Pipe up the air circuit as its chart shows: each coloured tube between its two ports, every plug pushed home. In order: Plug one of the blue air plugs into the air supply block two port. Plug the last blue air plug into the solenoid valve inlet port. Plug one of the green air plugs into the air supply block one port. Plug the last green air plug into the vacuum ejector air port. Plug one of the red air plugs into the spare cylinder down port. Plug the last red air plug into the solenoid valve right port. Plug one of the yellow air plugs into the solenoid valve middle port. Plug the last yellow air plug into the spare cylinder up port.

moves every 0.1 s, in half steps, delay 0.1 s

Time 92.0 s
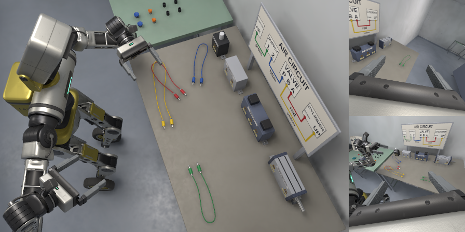C566 R428721300564546562572492431110e364763267 L469748398553528420419489443110e445797471

R498500500 B535497422
L500500498 B535498422
B534498424
B532498427
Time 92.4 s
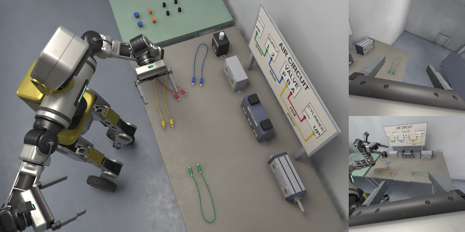C566 R417721284577546545554492416110e347763267 L481748369532528410408489463110e475797446

B530498432
B528498438
B525498445
R502500500 B521499453
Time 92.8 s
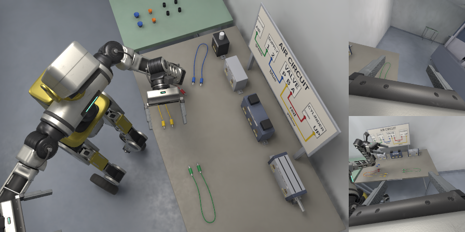C566 R406721272584546528536492407110e334763269 L485748342513528405402489483110e494797421

B517500462
B512500472
L501500504 B507500483
R500500502 B503500494
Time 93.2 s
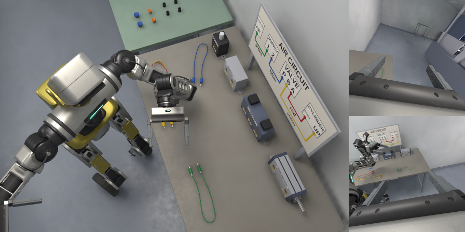C566 R399721267586546519526492404110e329763272 L485748328503528404401489493110e501797408

B502500504
B503500514
L502500500 B505500523
R504500499 B506500532
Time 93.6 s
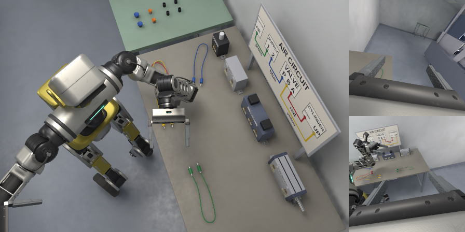C566 R402721267586546521528492404110e334763269 L487748330506528404401489491110e501797411

L502500502 B508500541
B510501549
B512501556
R502500500 B513501562
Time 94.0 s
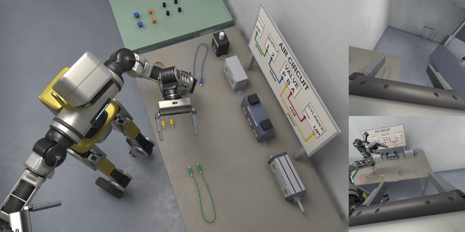C566 R422721267582546532541492409110e355762259 L497748341518528406403489478110e500797425

B514500568
L500500502 B515501573
B516501576
R502500502 B516501578
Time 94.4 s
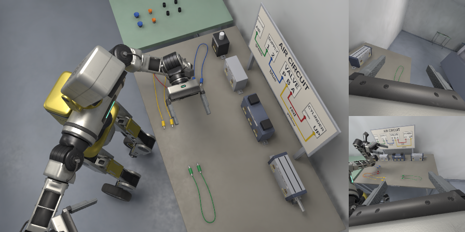C566 R452721271574546549559492420110e389762249 L510748361538528412410489458110e494798443

B516501580
B516501580
B516501579
B516501577
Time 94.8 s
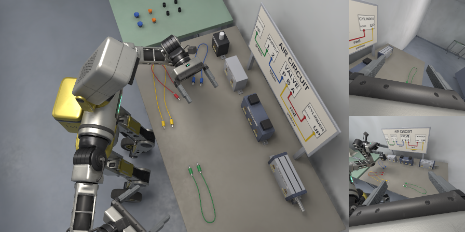C566 R484721285559547566577492436110e428762248 L518748386558528424423489437110e483798462

B515501573
B514501569
B513501564
B512501557
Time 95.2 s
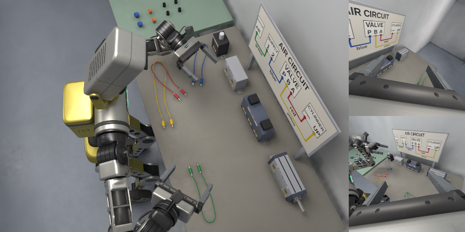C566 R509721304543547577589492455110e462762255 L520748409574528438439489422110e470798476

B510501550
R498500498 L500500498 B509500542
B507500533
B505500524
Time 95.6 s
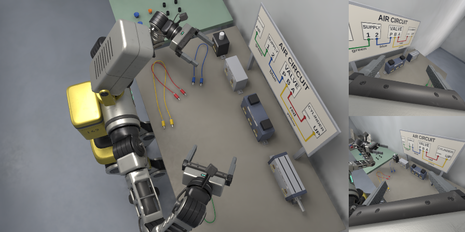C566 R523721319532547583594492468110e482762263 L519748425582528450451489414110e460798483

R500500498 B503500516
R497498496 L500498498
hold
R500500498
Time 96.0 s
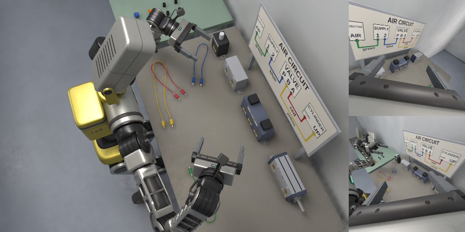C566 R526721323529546584596492472110e486762265 L519748429584528453454489412110e458797484

hold
hold
R500500500 L501520504504506501494
L501544506509514505483
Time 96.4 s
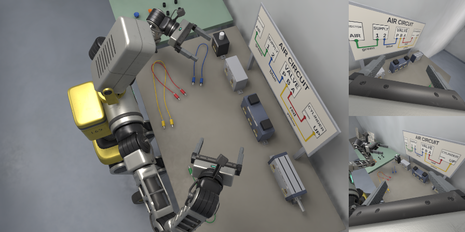C566 R526721323529546584596492472110e486762265 L519748429583528452453489412110e457798484

L502566512511520508500
L502580516516526510488
L502588516518528509500
L500590516518528509488e460524504
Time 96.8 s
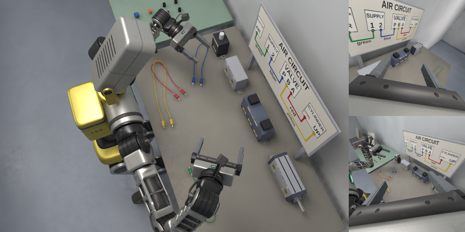C566 R526721323529546584596492472110e486762265 L519764431572538443440495420081e447804486

L500592516518530511500e468520501
L501592518518530511488
L501592518520528511500
L501592518520528511488
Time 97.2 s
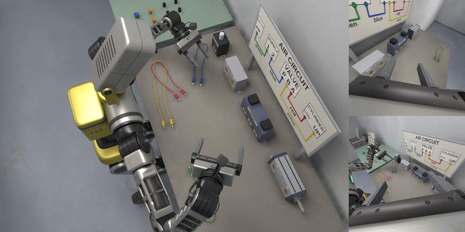C566 R526721323529546584596492472110e486762265 L519784435555552434424499435057e441807487

L501590520518530509500
L499590520518530509489
L499590520520528511500e505502495
L501588522518526509496
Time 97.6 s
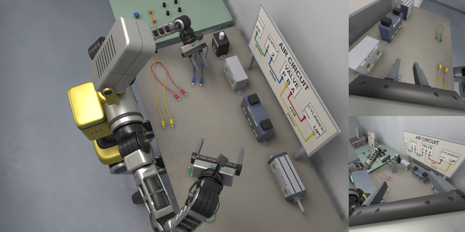C566 R526721323529546584596492472110e486762265 L519804440535564432411500454034e440808487

L504582524515524508500
L504576530513520506500
L506564529510514502500
L506552525508510501500
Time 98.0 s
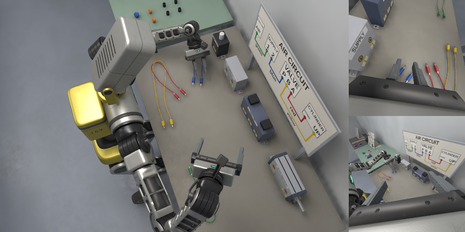C566 R526721323529546584596492472110e486762265 L520822445520573435405499469030e442807487

L505536517506506501500
L504522512504504499500
L503510506
hold
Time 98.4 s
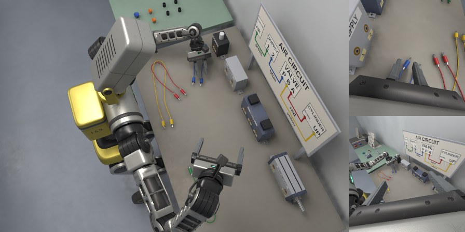C566 R526721323529546584596492472110e486762265 L521829449517575436403500474030e442807487

L500500500
hold
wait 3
L499516494
L499532490
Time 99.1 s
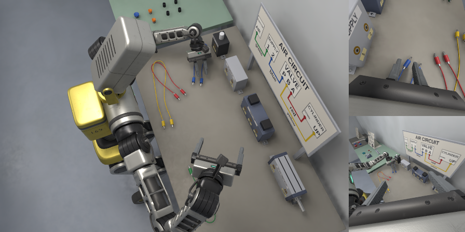C566 R526721323529546584596492472110e486762265 L521830448517575437403500474030e442808486

L500536490500498502500
L501532492
L501526494
L499518496
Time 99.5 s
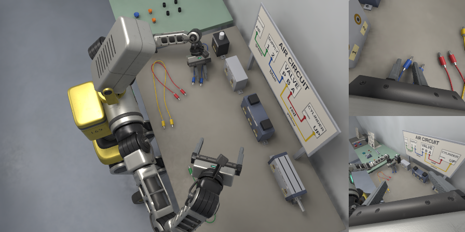C566 R526721323529546584596492472110e486762265 L521837447517576437404499473030e441810485

L500510498
hold
hold
L500498500500500500470
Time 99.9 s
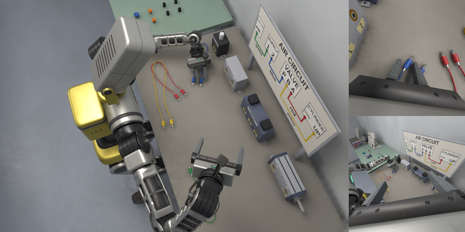C566 R526721323529546584596492472110e486762265 L521839446517576437404499473030e441810484

hold
L500500500
hold
hold
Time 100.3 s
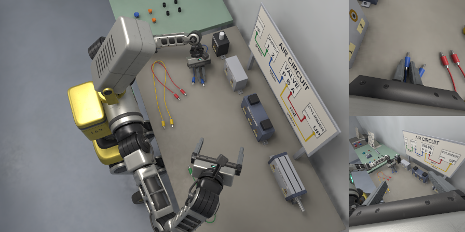C566 R526721323529546584596492472110e486762265 L521839446517576437404499473013e441810484

hold
L502484500500492500500e496504499
L506466497500482500500
L509456493500474500500
L511456492500468500500
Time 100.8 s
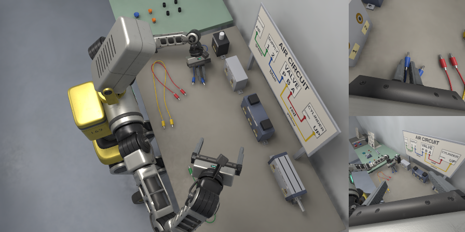C566 R526721323529546584596492472110e486762265 L522834446523576439407499464013e439810485

L512468488500466500500
L514482486500464500500
L516490483500464500500
L517494481500464500500
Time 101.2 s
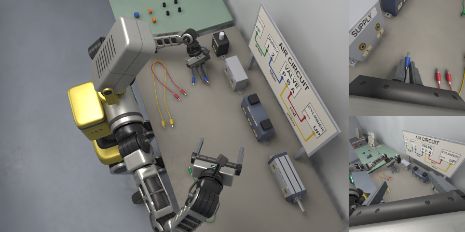C566 R526721323529546584596492472110e486762265 L525828443538576447419499441013e437812484

L515496481500464502500e501518478
L515494481500464502500
L516494483502464500500
L516496483502464500500
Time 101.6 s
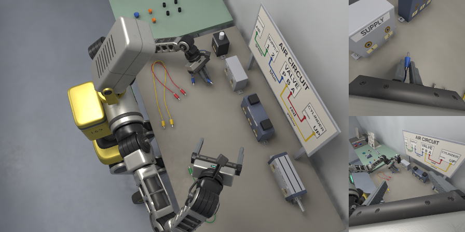C566 R526721323529546584596492472110e486762265 L528826439550577460438499421013e438815479

L514494484500462500500
L514494484500462500500
L514494484500464502500
L514494484500464502500
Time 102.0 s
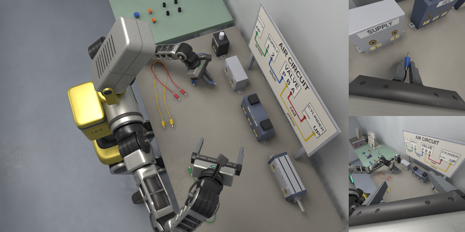C566 R526721323529546584596492472110e486762265 L531825436559577476463500407013e442818473

L514494486500464500500
L512494484500464500500e526504470
L512494484500464502500e534492485
L514498488500464502500e538480498
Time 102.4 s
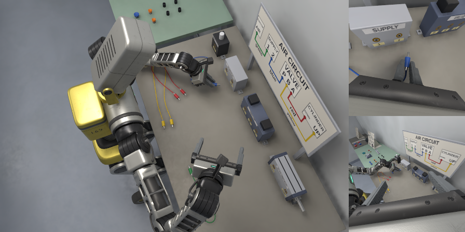C566 R526721323529546584596492472110e486762265 L534824432563577493490499401013e448819467

L517502491500464502500e545462517
L520506499500464500500e549450529
L524512509500466500500e544452524
L524516513500470502500e538462510
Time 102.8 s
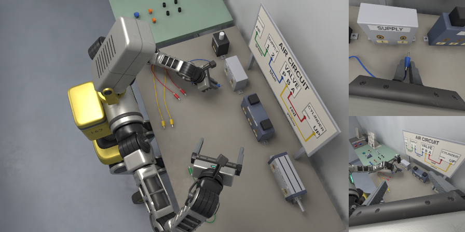C566 R526721323529546584596492472110e486762265 L538825431562578511517500401013e457810471

L528514514500476502500e533466505
L534510513498484500500e529470504
L530506510e521476503
L521502507500498500500e513482504
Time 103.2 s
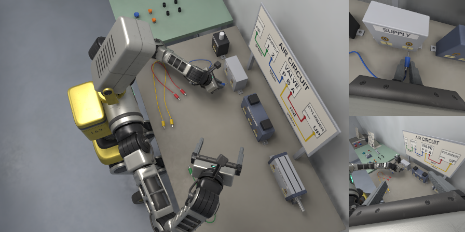C566 R526721323529546584596492472110e486762265 L545828434559578520533500405013e464803472

L511500504
L504500501
hold
hold
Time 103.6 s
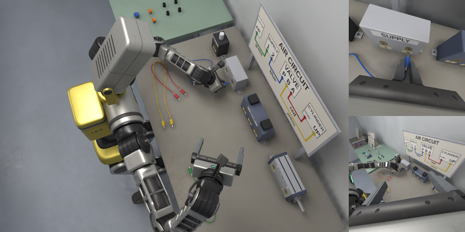C566 R526721323529546584596492472110e486762265 L547828435559578521533500406013e465802472

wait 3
L503500504500502498500
L507502505e502488512
L511502506502502498500e506482513
L513500506e507484509
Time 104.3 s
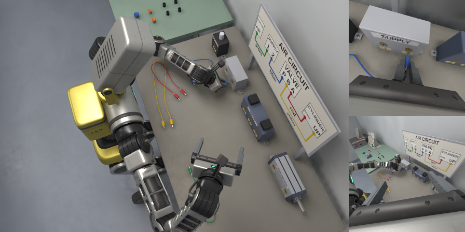C566 R526721323529546584596492472110e486762265 L548828436560577520532500405013e465800474

L513500504e507484507
L511500504e509484505
hold
L504500501
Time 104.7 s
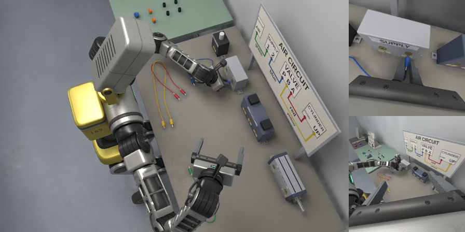C566 R526721323529546584596492472110e486762265 L550828437560577520531500405013e466797475

hold
hold
L513500504
L519500507e510484502
L523500507e513478504
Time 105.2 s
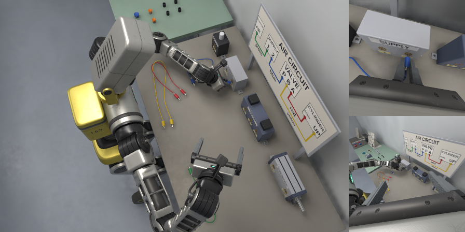C566 R526721323529546584596492472110e486762265 L552828437560577520531500405013e467796475

L526498508e510482502
L524498509e506490499
Le502496500
L506498501
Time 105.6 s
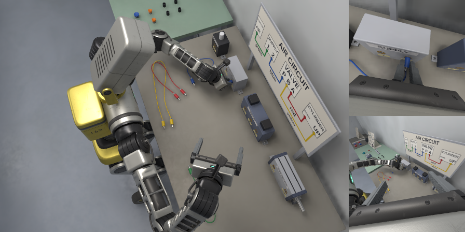C566 R526721323529546584596491472110e486762265 L553828438559578520531501405013e469793475

L498498498
L496498499
hold
hold
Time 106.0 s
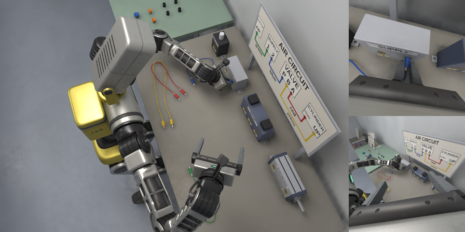C566 R527721323529546584596492472110e486762265 L553828438560577520531500405013e468794476

L498500498500500500516
hold
hold
hold
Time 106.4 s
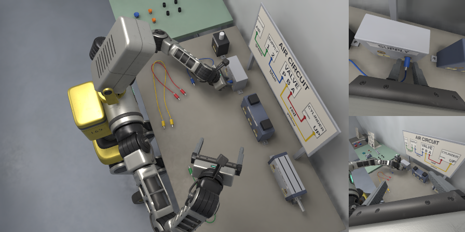C566 R526721323529546584596492472110e486762265 L553828438561577520531500405029e468794476

L493490497
L483470494
L467456495500506498500
L445456498500516498500
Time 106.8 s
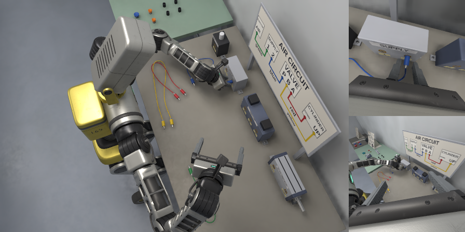C566 R526721323529546584596492472110e486762265 L550824437561577520531500405029e467792478

L432464504501524496500
L430478507501532496500
L441490509499534496500
L453498513499536496500
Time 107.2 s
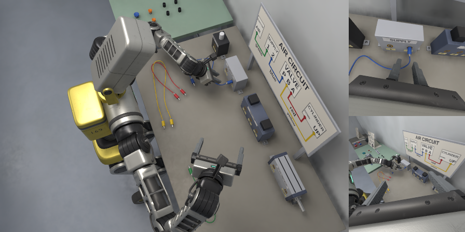C566 R526721323529546584596492472110e486762265 L536817437566575507511500401029e455791491

L464502516499536494500
L468506515499536494500
L472506512499536494500
L472506514497534496500
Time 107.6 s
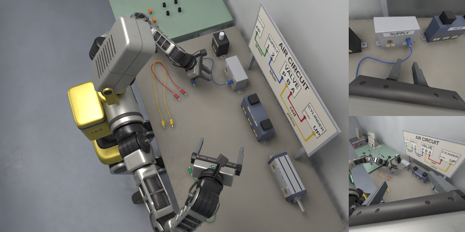C566 R526721323529546584596492472110e486762265 L528817440569572489484500401029e441788501

L470506515497534496500
L470506515499536494500
L468510515499536494500
L466516515497534494500
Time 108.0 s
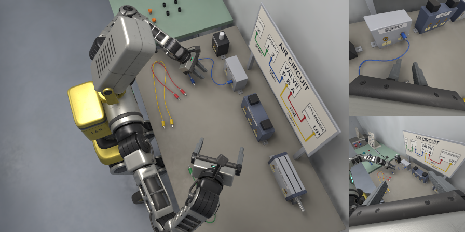C566 R526721323529546584596492472110e486762265 L521819444566569470459500409029e428782506

L462522514497534496500
L460528514497532496500
L464530514497528496500
L469528511497522496500
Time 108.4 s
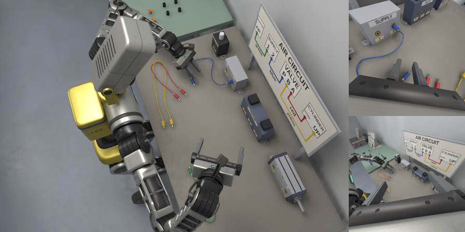C566 R526721323529546584596492472110e486762265 L513824447559566453438500422029e418778509

L477522508499518496500
L483516505500512498500
L490508501500506500500
L496504501
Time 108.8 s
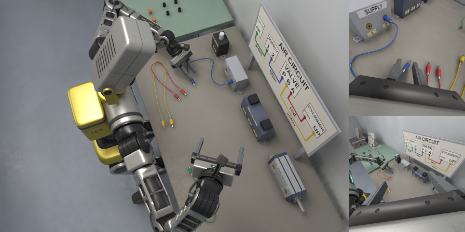C566 R526721323529546584596492472110e486762265 L508828448555564446430500429029e415777509

L500502500500502500500
L500500500
hold
hold
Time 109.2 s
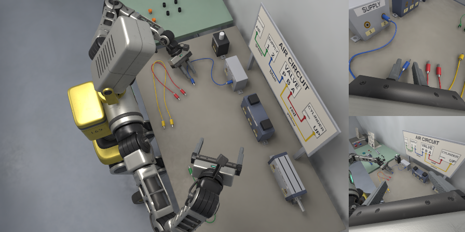C566 R526721323529546584596492472110e486762265 L508828448554564445429500430029e415777509

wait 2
L503516495
L507532491e516510498
L508538489
L507534493
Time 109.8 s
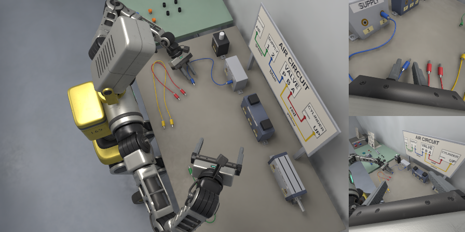C566 R526721323529546584596492472110e486762265 L509833447554564445429500430029e418779508

L503528495
L502518498
L502508498
hold
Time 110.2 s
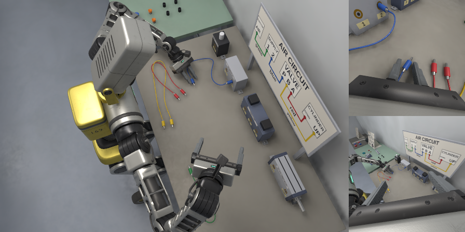C566 R526721323529546584596492472110e486762265 L510838446554564445429500430029e419782508

hold
L500500500500498500470
hold
hold
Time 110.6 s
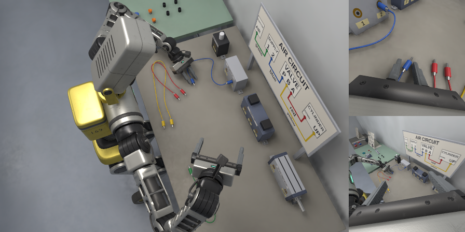C566 R526721323529546584596492472110e486762265 L510838446554564446429500429014e419782508

hold
hold
hold
L502476500500498500500
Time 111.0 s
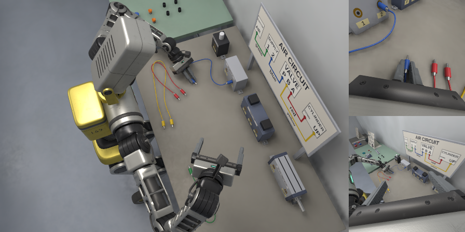C566 R526721323529546584596492472110e486762265 L510838446554564446429500429013e419782508

L505452493500492500500
L517436477500482500500
L528434459500474502500
L538444446500468502500
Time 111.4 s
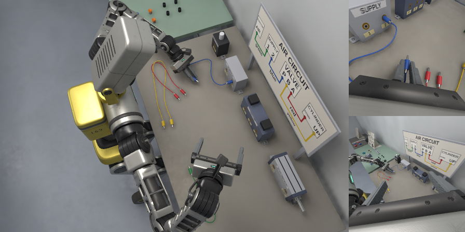C566 R526721323529546584596492472110e486762265 L513826441560565453438500421013e422780508

L543458437500464500500
L546472432500462498500
L550484430500460498500
L550494428498460498500
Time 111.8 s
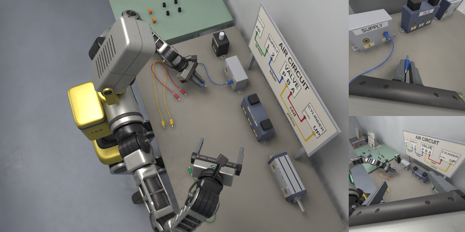C566 R526721323529546584596492472110e486762265 L523819426571565471462500407013e440793498

L550498428500462500500e597552408
L547500426500462500500e599530404
L545500424500462500500e612480414
L545500424500462500500e615444418
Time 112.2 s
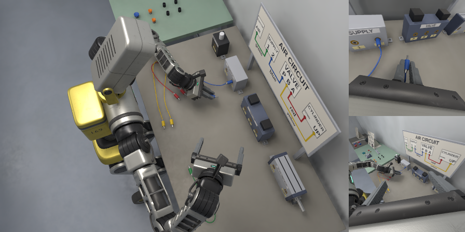C566 R526721323529547584596492472110e486762265 L534819410576564492490500400013e463799478

L546498428500464500500e601440406
L549504434500464500500e577458395
L552512444500464500500e559460398
L559528473500468500500e543456421
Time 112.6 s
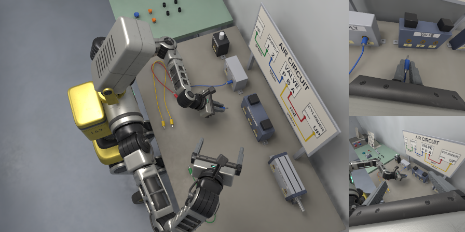C566 R526721323529546584596492472110e486762265 L545820396575564514519500402013e481788456

L563540503500474500500e528456447
L559536517498484500500e520464469
L551524517498492500500e511474482
L537512515e507480493
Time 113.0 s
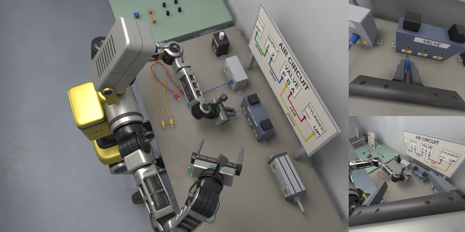C566 R526721323529546584596492472110e486762265 L558827398573564525532500405013e486780447

L524504509e505484495
L511502504
hold
hold
